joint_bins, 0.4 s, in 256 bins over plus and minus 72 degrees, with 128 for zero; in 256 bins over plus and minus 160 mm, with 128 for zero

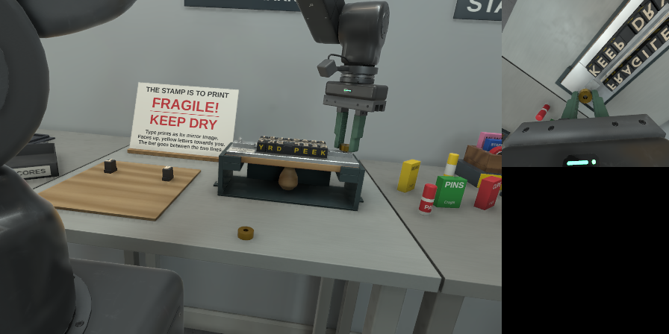R joints 29 51 67 0 62 -164, 551 -348 114, 0 0 -100, 71 70 0, 24. Torso joints 468. Base. Camera -85 -207 251, 95 8 -31, 10 -99 6

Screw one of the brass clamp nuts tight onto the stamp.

128 128 128 128 128 148 33 128 128 128 128
